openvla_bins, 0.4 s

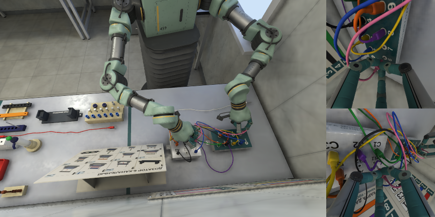R 140 147 662, 59 52 62, 75 -7 -65, 2, tips 0 -4 141, 11 2 144, -11 3 144. L 392 113 724, 35 81 48, -45 -30 84, 2, tips 0 4 141, 12 -2 144, -10 -2 144. Base. Camera 777, 0 -45 -89

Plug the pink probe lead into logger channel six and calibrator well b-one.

128 129 131 128 128 128 18 128 128 128 128 128 128 128 128 128 129 131 133 128 128 128 17 128 128 128 128 128 128 128 128 128 128 128 128
